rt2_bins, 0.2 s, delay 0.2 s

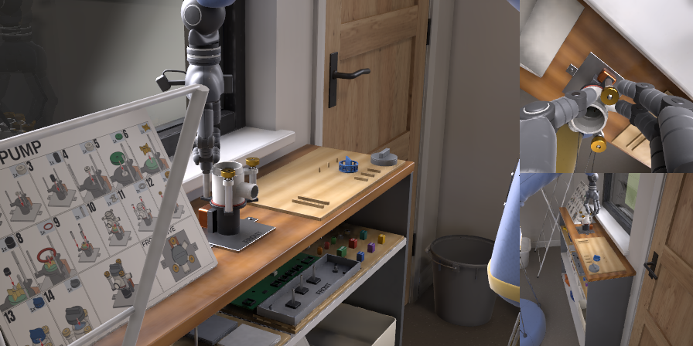R 686 213 1005, 0 0 -100, 62 -79 0, 26, tips 0 -25 177, 15 24 178, -15 24 178. Camera -175 1274 1427, 54 -78 -32, -82 -57 0

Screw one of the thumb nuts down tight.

0 128 128 128 128 128 128 254 128 132 128 128 129 128 128 129 128
